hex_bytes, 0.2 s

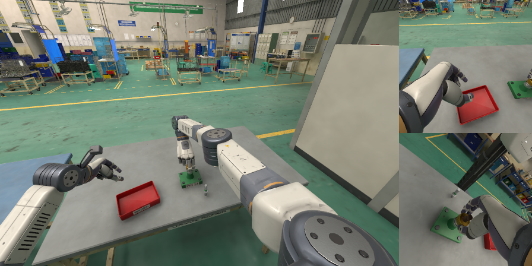R -50 544 579, 0 100 0, 27 0 -96, 28, tips 16 25 124, 24 68 125, 6 68 125, -10 42 56, -22 42 51. L -318 457 440, 48 82 31, 53 0 -85, 20, tips 15 -22 124, 15 -71 126, 6 -43 74, -10 -40 67, -21 -39 60. Base. Camera 645, 0 52 86, 100 0 0

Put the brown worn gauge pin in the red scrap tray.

8038006E3800800800DB78008008008008008008008008008008008008008008009097B08BA88083A744CF88008148058007E48078017F37FF8008007F27FD8007F2800800800
